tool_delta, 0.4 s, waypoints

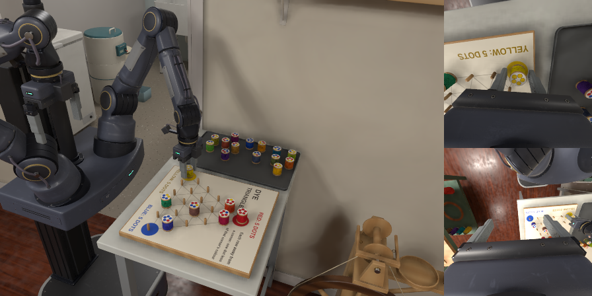R -368 420 717, 0 100 0, 35 0 94, 110. L -91 746 987, 0 100 0, 53 0 85, 46. Base. Camera 791, 2 55 84, 100 -4 0

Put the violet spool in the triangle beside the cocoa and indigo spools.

R500500500 L500500494500500500501 B500500500
